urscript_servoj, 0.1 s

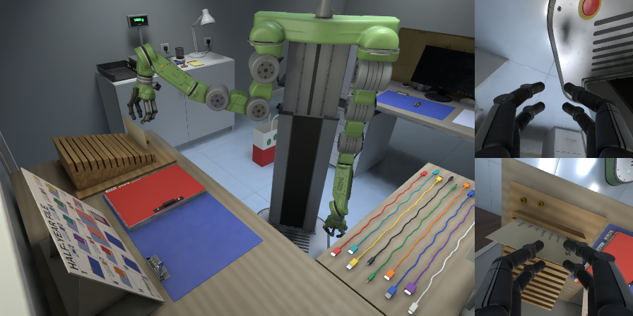R joints 72 6 87 36 117 156 -33, 249 -670 1045, 13 -19 -97, 25 96 -15, 30, tips 19 -23 147, 18 23 146, -18 22 147, -18 -23 147. L joints 2 -20 2 48 156 58 -115, 42 225 405, -33 11 -94, -26 -97 -2, 29, tips 18 23 146, 18 -22 147, -18 -22 147, -18 22 147. Torso joints 664. Base. Camera 1223 -14 1576, -81 -20 -55, -25 97 1
servoj([1.2610, 0.1069, 1.5155, 0.6224, 2.0489, 2.7216, -0.5715]) # right
rq_move(195) # right
set_thumb([0.019, -0.023, 0.147]) # right
set_index([0.018, 0.023, 0.146]) # right
set_middle([-0.018, 0.022, 0.147]) # right
set_ring([-0.018, -0.023, 0.147]) # right
servoj([0.0316, -0.3541, 0.0362, 0.8450, 2.7167, 1.0187, -2.0119]) # left
rq_move(196) # left
set_thumb([0.018, 0.023, 0.146]) # left
set_index([0.018, -0.022, 0.147]) # left
set_middle([-0.018, -0.022, 0.147]) # left
set_ring([-0.018, 0.022, 0.147]) # left
set_torso([0.664])
set_base([0.000, 0.000, 0.0000])

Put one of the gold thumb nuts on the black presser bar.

servoj([1.3446, 0.1218, 1.4341, 0.6422, 2.0473, 2.6915, -0.4642]) # right
rq_move(194) # right
set_middle([-0.018, 0.023, 0.147]) # right
set_thumb([0.018, 0.023, 0.147]) # left
set_index([0.018, -0.023, 0.147]) # left
set_middle([-0.018, -0.023, 0.147]) # left
set_ring([-0.018, 0.023, 0.147]) # left
set_base([0.000, 0.000, -0.0001])
